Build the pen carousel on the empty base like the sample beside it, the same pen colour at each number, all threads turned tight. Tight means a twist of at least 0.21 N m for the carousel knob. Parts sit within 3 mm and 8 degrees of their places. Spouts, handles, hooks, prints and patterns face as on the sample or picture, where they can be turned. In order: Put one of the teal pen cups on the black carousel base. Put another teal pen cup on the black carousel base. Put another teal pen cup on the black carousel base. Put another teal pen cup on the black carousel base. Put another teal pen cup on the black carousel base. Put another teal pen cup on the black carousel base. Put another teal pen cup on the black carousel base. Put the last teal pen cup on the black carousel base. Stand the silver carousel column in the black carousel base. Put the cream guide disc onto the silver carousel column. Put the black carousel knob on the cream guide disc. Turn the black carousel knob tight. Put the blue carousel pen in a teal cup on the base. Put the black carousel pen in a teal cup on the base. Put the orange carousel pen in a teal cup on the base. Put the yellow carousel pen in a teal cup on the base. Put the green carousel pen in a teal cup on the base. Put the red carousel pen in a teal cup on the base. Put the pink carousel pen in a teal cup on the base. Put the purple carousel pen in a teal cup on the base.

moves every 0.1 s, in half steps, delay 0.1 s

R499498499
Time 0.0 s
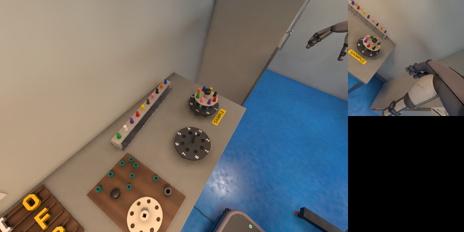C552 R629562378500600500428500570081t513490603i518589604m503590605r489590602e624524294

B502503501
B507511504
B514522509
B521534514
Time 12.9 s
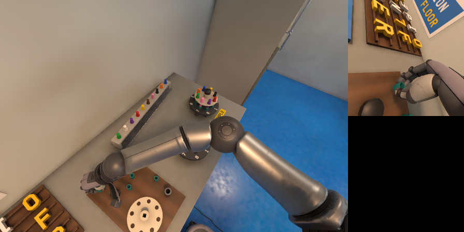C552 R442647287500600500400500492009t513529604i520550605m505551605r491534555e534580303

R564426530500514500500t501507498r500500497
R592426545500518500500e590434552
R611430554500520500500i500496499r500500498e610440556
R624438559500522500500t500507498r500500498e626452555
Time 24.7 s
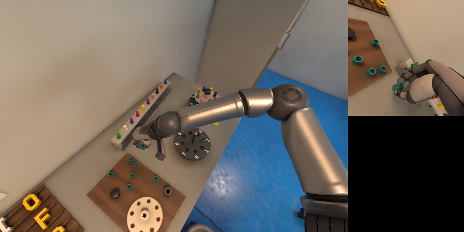C552 R483636326500600500403500524008t513527605i520548606m505548605r491534550e574566319

R628498575500476500500r500501499e636548507
R629500576500476500500e630556498
R628500575500476500500
R629500573501476499500
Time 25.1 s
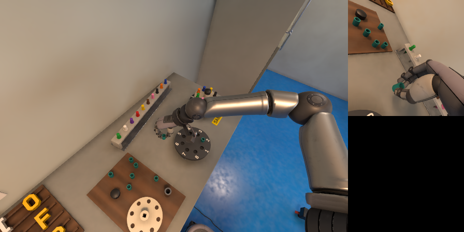C552 R500636337499600500401499513008t513527605i520548606m505548605r491535550e594574319

R632502568501476499500
R634504558501476499500
R630508537500476500500
R617512511500478500500
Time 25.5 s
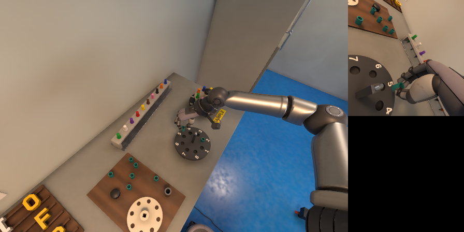C552 R521636346500600500400500501008t513527605i520548606m505548605r491535550e609582315

R590514484500482500500t500508498m500496498r500501499
R562514467501486499500i499496498m500495498
R534510469t500506499i499497499m500496499
Rt501506498
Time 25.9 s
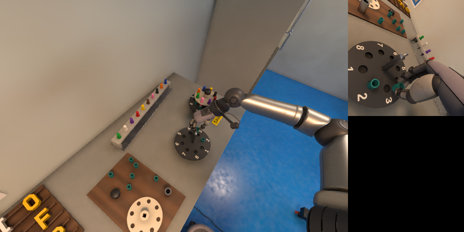C552 R533639344500600500400500492008t512527605i520547605m505548606r491536549e619589310

R505502490t501507498
Ri500497499
hold
hold
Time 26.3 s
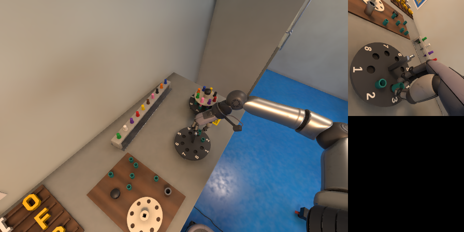C552 R534639343500600500400500492008t512527605i520547605m505548606r491536549e620589309

hold
hold
R499500499
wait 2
R496504498501498504500
R494510500504500507500
R494512500505500509500
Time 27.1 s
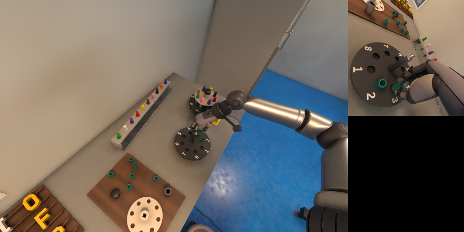C552 R533640343499600501400499491008t512527605i520547605m505548606r491536549e620589309

R496512498
R497510497
R499512499
R499512499
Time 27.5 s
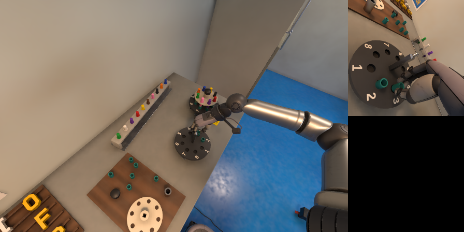C552 R533642343496600503400496492008t512527605i520547605m505548606r491536549e620590309

R499514499
Rm500495497
R499506499i499498499m500496497
hold
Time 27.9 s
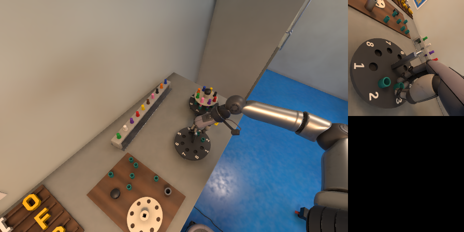C552 R533644343496600503400496492008t513527605i520547605m506548605r491536549e620590309

Rm499496498r500499500
hold
hold
R499500499t500503499i500499499m500498499
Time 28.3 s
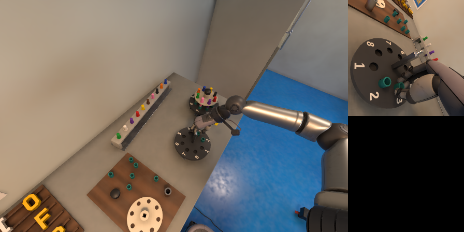C552 R533644343496600503400496492008t513527605i520548605m505548605r491535549e620590309

R499502499t500499500i501500500m501500500r500501500
Rt500498500i500502500m501502500
R499500499t500497500i500503500m500503500
R499488501t500497500i500504500m500504500
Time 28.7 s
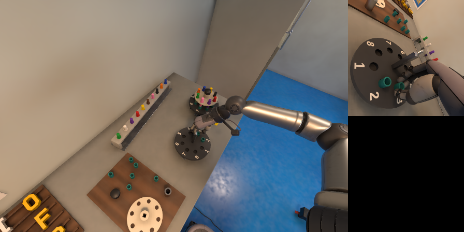C552 R533644343496600503400496492013t513524605i520549605m505550605r491536549e620590309

R493472507i500503500
R478460521500498500500t501500500i500504500m500503500r500499503
R459456530499496499500t500501500m500502500r500498505
R427460525500494497500m500502500r500498505
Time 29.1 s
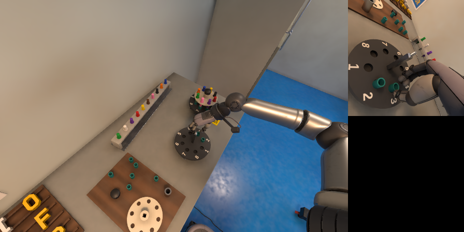C552 R530639346496600502401496490018t513523605i520554605m505554605r491534552e618588311

R399466507500492497500
R379478479500492497500r500500502
R368488453499490499500
R366498434499490499500e390458529
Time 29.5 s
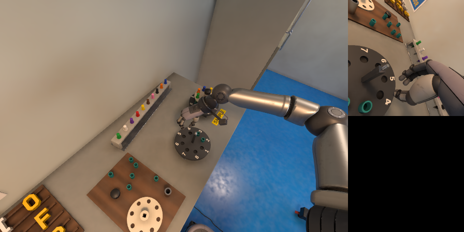C552 R514635345497600502401498487019t513524605i520554605m505555605r491534555e603578317

R368504424499490499500
R368508418499492499500
R371510415499492499500
R370510414499492499500
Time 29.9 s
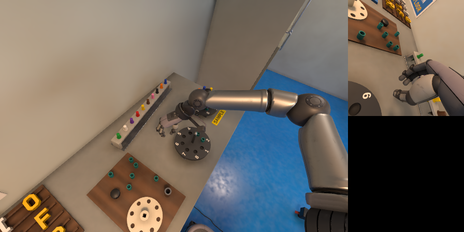C552 R494636333499600501402499482019t513524605i520554605m505555605r491534555e586572320

R371510415499490499500
R374514415499490499500
R378516420500490500500
R397520432500492500500
